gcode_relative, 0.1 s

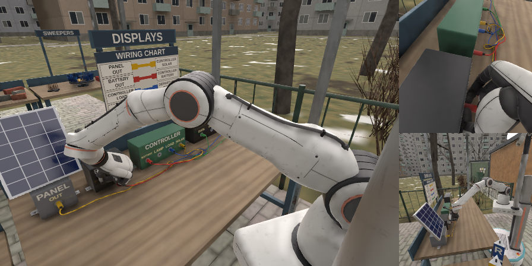R 637 508 28, 30 32 -90, 34 -92 -21, 0, tips 21 53 153, 26 82 156, 9 64 89, -14 61 80, -31 59 73. Base. Camera -142 374 594, 85 -27 -44, -31 -95 -1

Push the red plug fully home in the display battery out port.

G91 G1 X-1.3 Y-0.5 Z-1.2 A0.0 B0.0 C0.0 S0.3
M100 (thumb) -1.0 -6.1 2.1
M100 (index) -1.0 6.0 2.1
M100 (base) 0.3 0.2 0.0
